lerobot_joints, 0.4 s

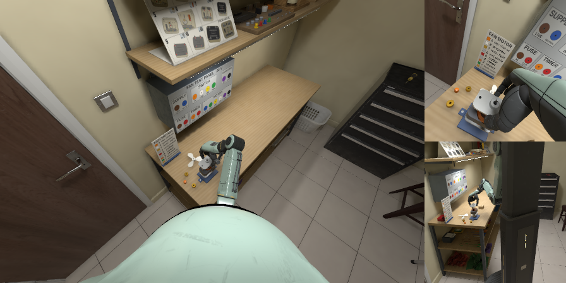R joints 7 14 93 36 -91 -50, 587 76 156, -10 10 -99, 62 78 2, 33, tips 19 20 149, 20 92 150, 8 54 75, -13 51 67. Torso joints 783. Base. Head 5 52. Camera 105 7 956, 61 5 -79, 9 -100 0
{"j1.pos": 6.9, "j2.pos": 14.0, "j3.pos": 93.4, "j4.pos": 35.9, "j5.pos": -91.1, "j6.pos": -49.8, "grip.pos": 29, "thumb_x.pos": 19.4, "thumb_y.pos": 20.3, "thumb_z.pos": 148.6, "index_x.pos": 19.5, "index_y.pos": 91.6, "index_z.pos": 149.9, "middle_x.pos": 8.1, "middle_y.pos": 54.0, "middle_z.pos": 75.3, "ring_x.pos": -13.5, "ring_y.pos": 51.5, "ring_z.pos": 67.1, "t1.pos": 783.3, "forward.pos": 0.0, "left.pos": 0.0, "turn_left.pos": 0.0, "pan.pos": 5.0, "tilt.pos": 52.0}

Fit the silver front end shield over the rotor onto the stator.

{"j1.pos": 6.9, "j2.pos": 13.4, "j3.pos": 89.4, "j4.pos": 35.9, "j5.pos": -87.4, "j6.pos": -52.5, "grip.pos": 16, "thumb_x.pos": 20.6, "thumb_y.pos": 39.1, "thumb_z.pos": 145.6, "index_x.pos": 21.7, "index_y.pos": 73.2, "index_z.pos": 147.0, "middle_x.pos": 8.2, "middle_y.pos": 53.2, "middle_z.pos": 75.9, "ring_x.pos": -13.4, "ring_y.pos": 50.6, "ring_z.pos": 67.6, "t1.pos": 783.3, "forward.pos": -0.1, "left.pos": 0.0, "turn_left.pos": 0.0, "pan.pos": 5.1, "tilt.pos": 52.0}
